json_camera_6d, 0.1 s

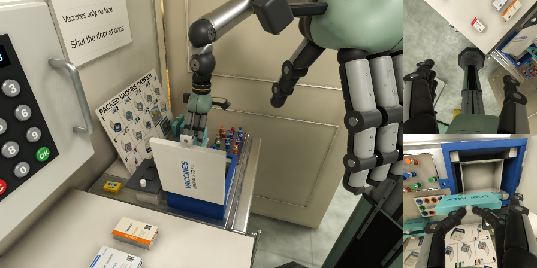R -7 -6 816, -5 87 49, -29 46 -84, 10, tips 0 -15 144, 23 83 143, 0 12 146, -23 79 145. L 127 -9 260, 0 82 57, -31 -54 78, 126, tips 0 76 145, 23 -74 147, 0 -74 147, -23 -74 147. Base. Camera 665, 1 -82 -57
{"right": {"position": [-0.007, -0.006, 0.816], "rotation": [0.956, 0.182, -0.230, -0.290, 0.457, -0.841], "gripper": 0.010, "thumb": [0.000, -0.015, 0.144], "index": [0.023, 0.083, 0.143], "middle": [0.000, 0.012, 0.146], "ring": [-0.023, 0.079, 0.145]}, "left": {"position": [0.127, -0.009, 0.260], "rotation": [-0.951, 0.174, -0.256, -0.309, -0.539, 0.783], "gripper": 0.126, "thumb": [0.000, 0.076, 0.145], "index": [0.023, -0.074, 0.147], "middle": [0.000, -0.074, 0.147], "ring": [-0.023, -0.074, 0.147]}, "base": [0.000, 0.000, 0.000]}

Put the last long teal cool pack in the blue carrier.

{"right": {"position": [0.033, 0.013, 0.778], "rotation": [0.959, 0.172, -0.227, -0.281, 0.445, -0.850], "gripper": 0.000, "thumb": [0.000, -0.002, 0.138], "index": [0.023, 0.088, 0.140], "middle": [0.000, -0.009, 0.136], "ring": [-0.023, 0.079, 0.145]}, "left": {"position": [0.127, -0.009, 0.260], "rotation": [-0.951, 0.172, -0.257, -0.309, -0.541, 0.782], "gripper": 0.126, "thumb": [0.000, 0.076, 0.145], "index": [0.023, -0.074, 0.147], "middle": [0.000, -0.074, 0.147], "ring": [-0.023, -0.074, 0.147]}, "base": [0.000, 0.000, 0.000]}
